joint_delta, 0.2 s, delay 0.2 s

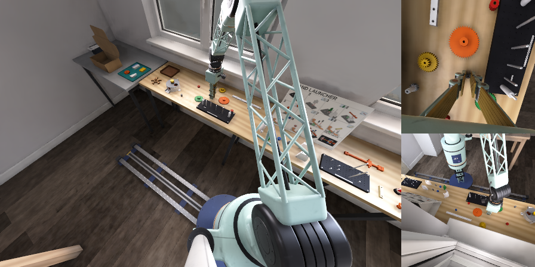R joints -10 60 82 0 38 -49, 928 158 27, 0 0 -100, -86 52 0, 14. Torso joints 149. Base. Camera 50 213 804, 54 3 -84, 5 -100 0

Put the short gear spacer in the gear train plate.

R500449572500480500486 B500500500
